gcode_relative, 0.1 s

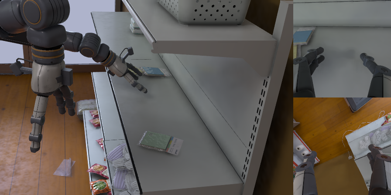R 408 -595 210, 0 0 -100, 54 84 0, 126, tips 0 -75 146, 12 74 147, -12 74 147. L 784 -100 49, 77 -3 -63, -10 -99 -8, 92, tips 0 55 146, 12 -54 147, -12 -54 147. Camera 346 -1265 618, 33 83 -45, 94 -34 7

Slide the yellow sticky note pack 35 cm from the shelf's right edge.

T2 G91 G1 X4.6 Y23.4 Z0.0 A0.4 B0.9 C2.5 S92.2
